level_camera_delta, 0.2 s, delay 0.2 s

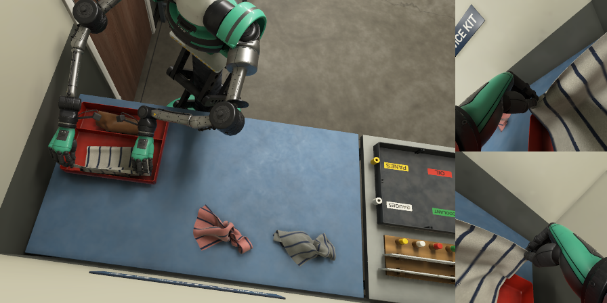R -508 1122 366, -7 86 -50, -10 -51 -86, 0, tips 17 40 125, 19 52 126, 4 48 125, -13 47 122, -28 49 109. L -262 1153 357, -6 86 -51, 9 51 85, 0, tips 15 -44 125, 23 -50 125, 4 -51 127, -12 -47 121, -27 -49 109. Base. Camera 2083, 6 93 36, 100 -7 0

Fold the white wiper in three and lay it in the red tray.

R501514518t501522491i500485494m500495498r500501500l500500500 L500513511500500500500t503480491i497510496m501510495r500500500l500500500 B500500500
